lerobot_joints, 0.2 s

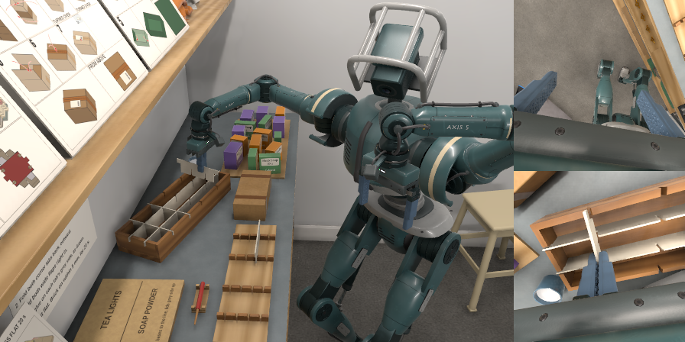R joints 79 93 -78 105 -94 90 -105, 360 -512 130, 4 -7 -100, 89 45 0, 2. L joints -14 134 41 114 137 -89 45, 340 241 342, 0 0 -100, 0 -100 0, 110. Torso joints 333. Base. Camera 1071 782 943, -51 -70 -49, -80 60 -3
{"right_j1.pos": 79.2, "right_j2.pos": 92.9, "right_j3.pos": -78.0, "right_j4.pos": 104.7, "right_j5.pos": -93.6, "right_j6.pos": 89.8, "right_j7.pos": -104.8, "right_grip.pos": 2, "left_j1.pos": -13.8, "left_j2.pos": 133.8, "left_j3.pos": 40.8, "left_j4.pos": 114.0, "left_j5.pos": 136.7, "left_j6.pos": -88.8, "left_j7.pos": 45.1, "left_grip.pos": 100, "t1.pos": 333.0, "forward.pos": 0.0, "left.pos": 0.0, "turn_left.pos": 0.0}

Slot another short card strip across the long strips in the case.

{"right_j1.pos": 78.3, "right_j2.pos": 93.3, "right_j3.pos": -78.7, "right_j4.pos": 104.5, "right_j5.pos": -94.1, "right_j6.pos": 88.0, "right_j7.pos": -106.4, "right_grip.pos": 0, "left_j1.pos": -13.8, "left_j2.pos": 133.9, "left_j3.pos": 40.8, "left_j4.pos": 114.1, "left_j5.pos": 136.7, "left_j6.pos": -88.8, "left_j7.pos": 45.1, "left_grip.pos": 100, "t1.pos": 333.0, "forward.pos": 0.2, "left.pos": 0.1, "turn_left.pos": 0.0}
